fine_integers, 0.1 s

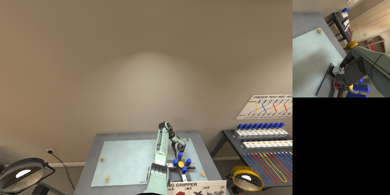R 566 -228 121, -42 -3 -91, 4 -100 2, 10, tips 20 34 148, 21 73 150, 8 54 76, -13 52 68. Base. Camera 117 6 995, 80 5 -60, 7 -100 0
56577,-22777,12106,30439,528,-6691,1023,1978,3420,14847,2148,7335,15005,803,5371,7568,-1326,5155,6755,0,0,0

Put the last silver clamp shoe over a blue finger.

56585,-22782,11694,30441,538,-6673,0,2225,5227,14343,2415,5547,14409,797,5321,7642,-1324,5092,6782,9,0,1
